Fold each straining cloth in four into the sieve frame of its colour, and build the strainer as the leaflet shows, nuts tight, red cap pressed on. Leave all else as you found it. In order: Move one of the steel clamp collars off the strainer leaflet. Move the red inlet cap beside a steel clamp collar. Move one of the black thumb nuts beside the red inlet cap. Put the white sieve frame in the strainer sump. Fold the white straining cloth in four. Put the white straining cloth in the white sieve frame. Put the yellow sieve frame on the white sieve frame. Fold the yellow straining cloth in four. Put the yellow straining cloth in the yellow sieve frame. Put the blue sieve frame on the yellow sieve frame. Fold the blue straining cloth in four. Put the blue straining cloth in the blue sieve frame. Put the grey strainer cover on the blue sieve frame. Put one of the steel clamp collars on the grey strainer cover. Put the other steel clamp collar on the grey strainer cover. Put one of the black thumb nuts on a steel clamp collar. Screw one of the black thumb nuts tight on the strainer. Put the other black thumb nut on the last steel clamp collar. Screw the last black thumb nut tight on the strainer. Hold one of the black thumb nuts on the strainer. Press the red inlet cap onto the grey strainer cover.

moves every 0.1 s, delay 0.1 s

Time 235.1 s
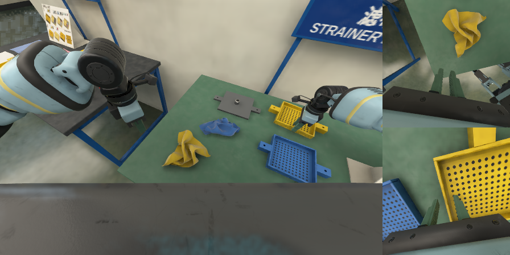C555 R638644348501600499558500582035e628563277 L460593313500600500552500415016e388554290 E500554

R500505500
R500503500
R500501500
hold
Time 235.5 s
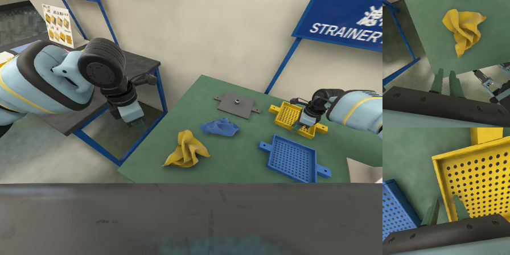C555 R638646348501600499558500582035e628563277 L460593313500600500552500415016e388554290 E500554

hold
R500500500500500500465
hold
hold
